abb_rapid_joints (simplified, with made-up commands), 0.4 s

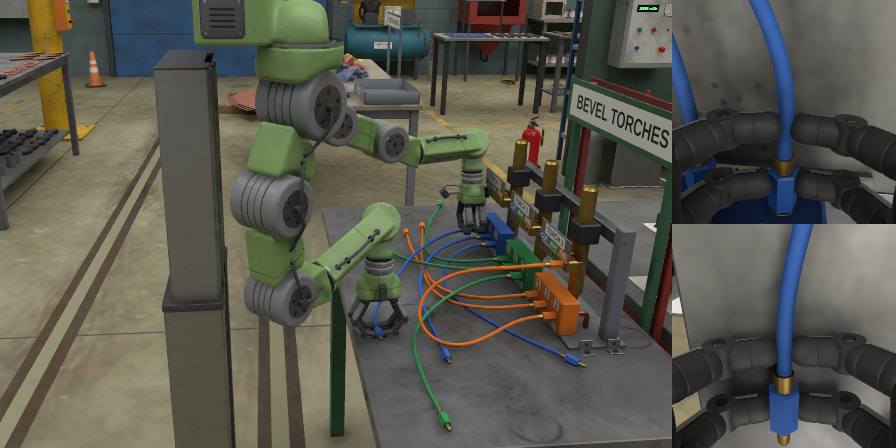R joints -46 -26 19 111 128 134 174, 256 -32 -4, 0 -5 -100, 100 3 0, 4, tips 18 -9 129, 18 11 129, -18 12 129, -18 -13 129. L joints 26 40 15 32 39 -107 -83, 604 427 36, 3 -9 -100, 2 100 -9, 3, tips 18 10 129, 18 -9 129, -18 -14 129, -18 13 129. Torso joints 805. Base. Camera 4 -1288 738, 12 93 -36, 99 -12 1
T_ROB_R: MoveAbsJ [-45.7,-26.2,19.3,111.0,128.2,133.9,173.7], v10, fine, tool0;
T_ROB_R: g_MoveTo 3.9;
T_ROB_R: Set_thumb [18.2,-9.4,128.8];
T_ROB_R: Set_index [18.4,10.6,128.9];
T_ROB_R: Set_middle [-18.4,12.1,129.1];
T_ROB_R: Set_ring [-18.4,-13.4,129.2];
T_ROB_L: MoveAbsJ [26.0,40.4,15.1,32.1,39.3,-106.6,-83.1], v10, fine, tool0;
T_ROB_L: g_MoveTo 2.6;
T_ROB_L: Set_thumb [17.8,10.0,129.3];
T_ROB_L: Set_index [18.4,-8.7,129.3];
T_ROB_L: Set_middle [-18.4,-13.6,128.9];
T_ROB_L: Set_ring [-18.4,12.8,129.3];
Set_torso [804.7];
Set_base [0.0,0.0,0.0];

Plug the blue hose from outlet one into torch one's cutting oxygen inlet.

T_ROB_R: MoveAbsJ [-45.9,-26.4,21.3,114.0,121.1,143.4,166.8], v60, fine, tool0;
T_ROB_R: g_MoveTo 0.4;
T_ROB_R: Set_thumb [18.3,4.8,119.8];
T_ROB_R: Set_index [18.4,-12.5,113.0];
T_ROB_R: Set_middle [-18.4,-10.3,114.0];
T_ROB_R: Set_ring [-18.4,9.3,113.8];
T_ROB_L: MoveAbsJ [26.1,39.6,18.2,29.4,39.0,-106.1,-83.6], v40, fine, tool0;
T_ROB_L: g_MoveTo 0.0;
T_ROB_L: Set_thumb [18.8,6.0,125.8];
T_ROB_L: Set_index [18.4,0.3,123.3];
T_ROB_L: Set_middle [-18.4,-2.6,123.4];
T_ROB_L: Set_ring [-18.4,2.3,123.4];
Set_torso [801.5];
Set_base [0.2,0.0,0.0];
